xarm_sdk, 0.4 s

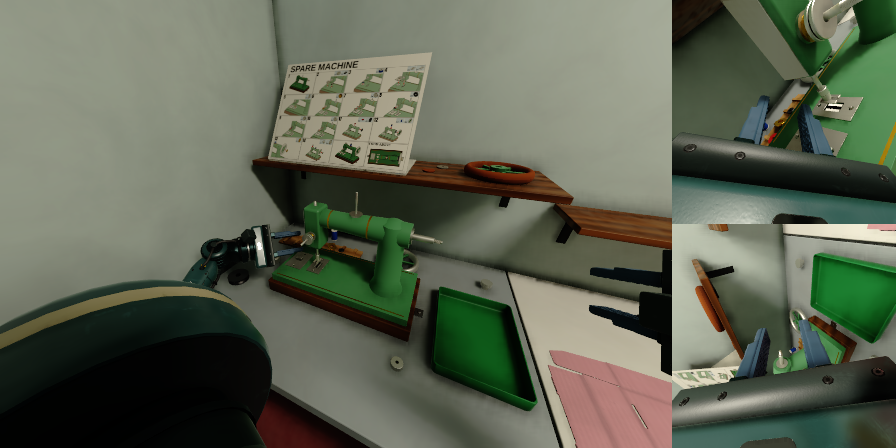R 475 -32 1065, 72 48 -50, -41 -29 -86, 37. L 411 528 923, 93 -36 -9, -29 -57 -77, 36. Base. Head 44 27. Camera 95 64 1267, 64 62 -46, 70 -72 0
right.set_servo_cartesian([475.3, -32.5, 1064.7, -120.3, -0.7, -55.9])
right.set_gripper_position(283)
left.set_servo_cartesian([411.2, 527.8, 923.3, -96.5, -39.2, -106.8])
left.set_gripper_position(276)
base.move(0.0, 0.0, 0.0)
head.move(44.3, 27.5)

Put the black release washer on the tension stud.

left.set_servo_cartesian([476.4, 545.2, 909.5, -117.9, -46.7, -91.4])
left.set_gripper_position(253)
base.move(-0.1, 0.1, 0.0)
head.move(44.2, 27.5)
